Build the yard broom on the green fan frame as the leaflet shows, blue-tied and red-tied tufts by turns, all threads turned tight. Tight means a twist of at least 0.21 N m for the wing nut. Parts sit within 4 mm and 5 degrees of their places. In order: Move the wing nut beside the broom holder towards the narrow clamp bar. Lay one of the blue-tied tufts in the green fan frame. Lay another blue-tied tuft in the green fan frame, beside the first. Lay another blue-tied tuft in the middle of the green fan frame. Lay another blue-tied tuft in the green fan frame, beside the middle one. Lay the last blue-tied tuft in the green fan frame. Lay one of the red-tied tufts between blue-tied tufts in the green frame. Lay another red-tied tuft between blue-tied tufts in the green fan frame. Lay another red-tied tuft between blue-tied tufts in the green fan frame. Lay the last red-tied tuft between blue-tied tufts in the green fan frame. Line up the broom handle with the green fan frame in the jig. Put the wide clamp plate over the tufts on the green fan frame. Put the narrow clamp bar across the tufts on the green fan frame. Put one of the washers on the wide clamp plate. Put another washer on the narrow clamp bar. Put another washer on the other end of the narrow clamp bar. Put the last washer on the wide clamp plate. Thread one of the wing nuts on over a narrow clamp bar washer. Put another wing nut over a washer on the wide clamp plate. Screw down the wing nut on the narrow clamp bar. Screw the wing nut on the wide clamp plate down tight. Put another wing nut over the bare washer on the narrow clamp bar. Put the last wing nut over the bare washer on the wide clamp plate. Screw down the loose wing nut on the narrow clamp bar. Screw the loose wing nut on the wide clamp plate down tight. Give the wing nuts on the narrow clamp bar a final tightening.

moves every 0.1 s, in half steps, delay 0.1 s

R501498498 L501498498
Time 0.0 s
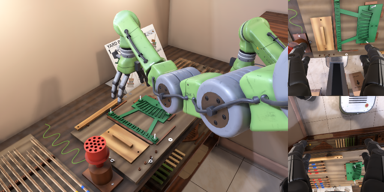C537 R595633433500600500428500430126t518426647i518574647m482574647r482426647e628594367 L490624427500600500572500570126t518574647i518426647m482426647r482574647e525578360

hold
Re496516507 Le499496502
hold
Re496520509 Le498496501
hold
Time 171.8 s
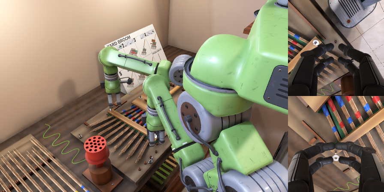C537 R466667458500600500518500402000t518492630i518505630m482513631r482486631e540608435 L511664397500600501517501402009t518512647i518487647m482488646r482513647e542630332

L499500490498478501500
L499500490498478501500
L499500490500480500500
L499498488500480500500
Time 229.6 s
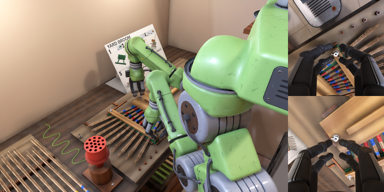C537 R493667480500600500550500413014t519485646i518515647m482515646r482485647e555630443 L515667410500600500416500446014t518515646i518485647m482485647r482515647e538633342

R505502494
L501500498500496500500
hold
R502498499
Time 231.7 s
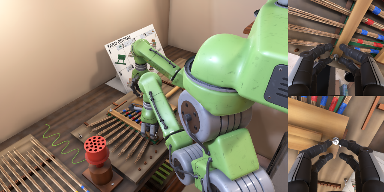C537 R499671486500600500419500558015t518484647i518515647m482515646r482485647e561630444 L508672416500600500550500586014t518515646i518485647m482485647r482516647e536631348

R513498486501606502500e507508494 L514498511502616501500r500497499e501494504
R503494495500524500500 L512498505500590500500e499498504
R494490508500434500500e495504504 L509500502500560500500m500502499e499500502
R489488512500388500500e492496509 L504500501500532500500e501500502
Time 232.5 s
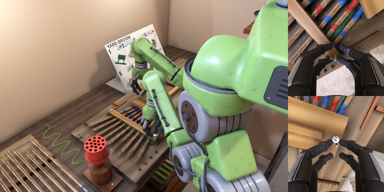C537 R498669487500600500403500526013t519486647i518515647m482515646r482485647e558631445 L511672418500600500598500522014t518515646i518485647m482484647r482516647e536630348

R484488494500378500500 Lm500503499
R487492491500378500500
R488494487500378500500
R491498484500380500500 Lr500495499
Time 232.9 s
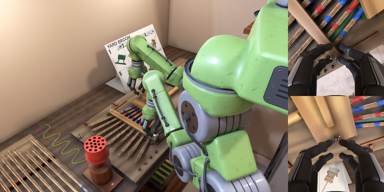C537 R494667486500600500420500440014t518485647i518515647m482515646r482485647e555631446 L511672418500600500598500522014t518515646i518485647m482485647r482516647e536630348

R492498481502380499500
R496498480500378500500 Lm500503499
R503500480500378500500
R507504481500380500500 Lr500494499
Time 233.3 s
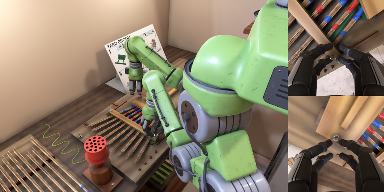C537 R492667482500600500508500400014t518485647i518515647m482515646r482485647e554632445 L511672418500600500598500522014t518515646i518485647m482485647r482516647e536630348

R510508483500388500500
R507504490500428500500 Lr500494498
R505502494500472500500
hold
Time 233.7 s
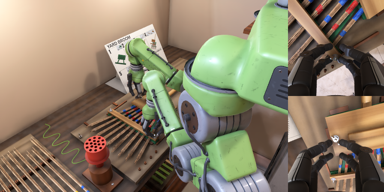C537 R493668479500600500567500426014t518485647i518515647m482515646r482485647e555633443 L511672418500600500598500522014t518515646i518485647m482485647r482515647e536630348

R500498500
hold
R502498499 Lm500504498
hold
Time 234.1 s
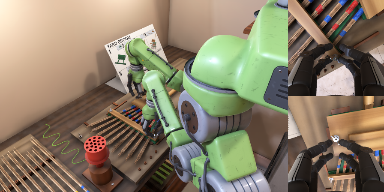C537 R493668479500600500567500426014t518485647i518515647m482515646r482485647e555633443 L511672418500600500598500522014t518515646i518485647m482485647r482515647e536630348

R502500499500508500500 L499498498500492500500
R497512505500550500500 L494494495500452500500
R493522512500596500500 L489490491500408500500r500494498
R494518516501618502500 L488488487500384500500r500495498
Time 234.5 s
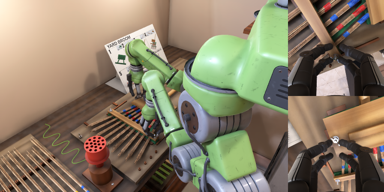C537 R493670480500600500547500412014t518485647i518515647m482515646r482485647e555633443 L510671418500600500589500545014t518515646i518485647m482487646r482513646e536631348

R499508517501620502500 L489488484500380500500m500499501
R504502515500620500500e499492504 L492488481500378500500m500497501r500502500e500502494
R508500514500622500500e497498505 L498488480500378500500r500504501e504496491
R510498514500622500500t501501499e503502503 L501490481500378500500m500498501r500505502e504496491
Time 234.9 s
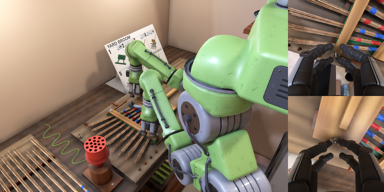C537 R492671484500600500461500408015t518484647i518515647m482515646r482485647e555631445 L508669414500600501521499598014t518515646i518485647m482486646r482511645e535633348

R514498513501622502500e501502504 L505490482500380500500e504498491
R517500510501622502500e505504503 L510492483499380498500e505496490
R518498505500622500500e506506500 L514496483499378498500e505496488
R519498501500622500500e502506501 L515498487498378499500e505496490
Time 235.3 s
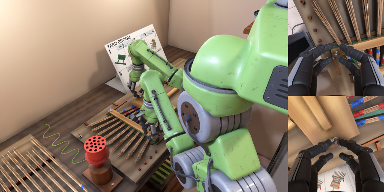C537 R496671487500600500401500485015t519484646i518515647m482515646r482485647e557632446 L509667410500600501428499570014t518515646i518485647m482485647r482515647e537632344

R520500496500622500500t500502500e504506501 L516500491498380501500e504498491
R519498492501622502500e506506498 L519500494500378500500e504498493
R518498489501622502500e507508496 L520500496500378500500e503500495
R514500485500622500500e503506497 L519504501499378498500e500504500
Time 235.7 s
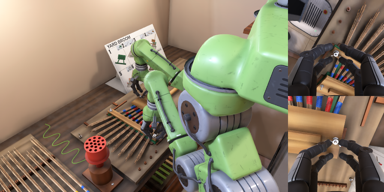C537 R500672486500600500426500567014t518485647i518515647m482515646r482485647e560634444 L513667409499600500401500488014t518515646i518485647m482485647r482515647e538632342

R511498486500606500500 L518508505499388498500e499508502
R503494495500522500500 L510506505500428500500e499506502
R496490507500432500500
R489488512500388500500t500502499
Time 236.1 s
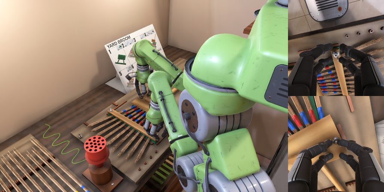C537 R500671485500600500440500580013t519486647i518515647m482515646r482485647e560635444 L515668410500600500421500438014t518515646i518485647m482485647r482515647e538633342

R486486510500380500500t500500499
R485488506500378500500t500499500
R484488503500378500500
R482486497500378500500
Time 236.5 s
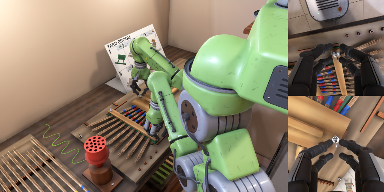C537 R497668487500600500400500504013t519485646i518515647m482515646r482485647e556634447 L515668410500600500421500439014t518515646i518485647m482485647r482515647e538633342

R484486494502378499500
R486490489502380499500
R488494487500380500500
R491498484500378500500
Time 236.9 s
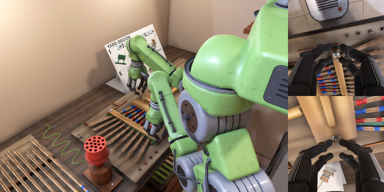C537 R493667485500600500434500425013t519485646i518515647m482515646r482485647e554632446 L515668410500600500421500439014t518515646i518485647m482485647r482515647e538633342

R494498481500378500500
R498498480500378500500
R503500480500378500500
R507504481500378500500
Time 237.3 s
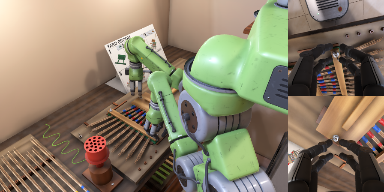C537 R492667482500600500518500402013t519485646i518515647m482515646r482485647e554632445 L515668410500600500421500439014t518515646i518485647m482485647r482515647e538633342

R510506483500388500500
R507504490500428500500
R503502497502472499500
R502500499
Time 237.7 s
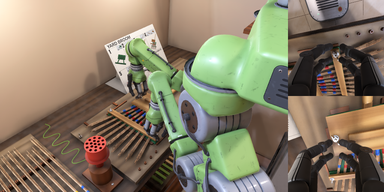C537 R493668479500600500567500426013t519485646i518515647m482515646r482485647e555633443 L515668410500600500421500439014t518515646i518485647m482485647r482515647e538633342

hold
hold
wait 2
R497512505498550501500 L502510499
R493522512498600501500 L501520498500508500500
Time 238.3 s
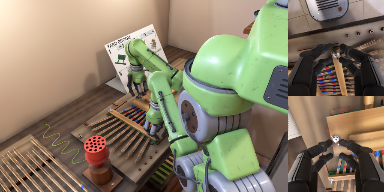C537 R493668480500600501564500423013t519485646i518515647m482515646r482485647e555633443 L515668410500600500421500439014t518515646i518485647m482485647r482515647e538634342

R494518516500620500500e497498505 L494518495500548500500e502498493
R501508516501622502500e497502505 L488508495502592499500e504484491
R504502515501622502500e501506504 L486504494502610499500e503482495
R509500516500622500500e499506504 L487502498500606500500e500490500
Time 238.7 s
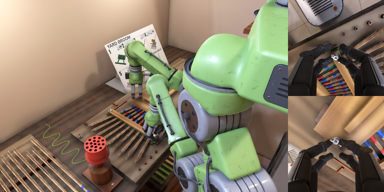C537 R492671483500600500481500402014t518485647i518515647m482515646r482485647e555633445 L513671409501600500402501479014t518515646i518485647m482485647r482516647e539632340

R511500516500622500500e498504507 L486502502501602502500e496496507
R514500513500622500500e499502504 L487500504501598502500e496502509
R517500510501622502500t500501500e503504503 L491500505500578500500e496500509
R518500505501622502500 L495502504500554500500m500502499r500498499
